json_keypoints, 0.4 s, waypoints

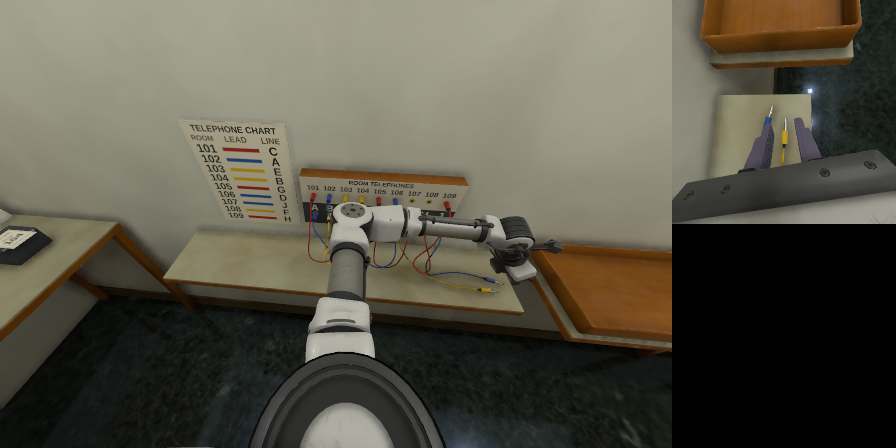R 649 -459 120, 11 -49 -87, -97 -22 0, 30. Base. Camera 250 8 688, 70 7 -71, 10 -99 0
{"arm": {"points": [636.0, -400.5, 223.9, 673.4, -453.6, 119.9, 625.2, -464.7, 120.0]}, "base": [0.0, 0.0, 0.000]}

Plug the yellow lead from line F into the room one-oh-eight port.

{"arm": {"points": [676.9, -388.8, 168.5, 702.0, -449.3, 65.0, 652.5, -449.0, 64.7]}, "base": [-0.1, 0.0, 0.000]}
